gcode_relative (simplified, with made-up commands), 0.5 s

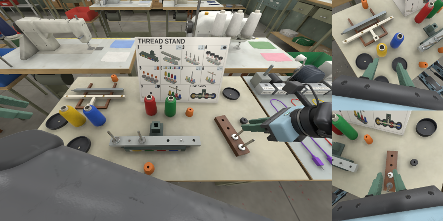R 471 -196 890, 34 36 -87, 74 -68 0, 28. L 279 494 953, 44 -22 -87, -47 -89 -1, 50. Base. Head 17 53. Camera 210 22 1219, 57 17 -80, 29 -96 0

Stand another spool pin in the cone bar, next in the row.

T1 G91 G1 X0.4 Y0.1 Z-43.0
